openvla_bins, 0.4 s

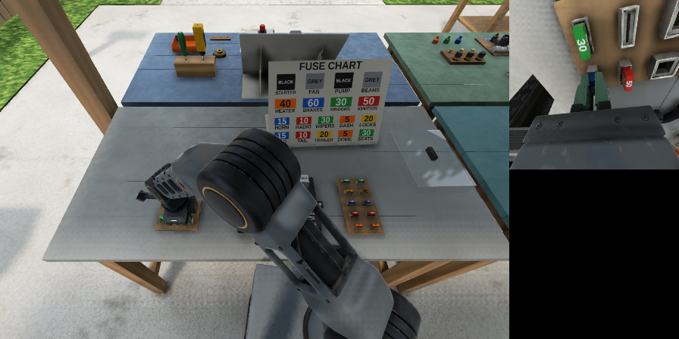R -206 142 718, 0 59 81, 0 -81 59, 8. Base. Head 8 54. Camera 703, 0 -59 -81

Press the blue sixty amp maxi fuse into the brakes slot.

138 107 104 128 128 128 0 128 128 128 128 128
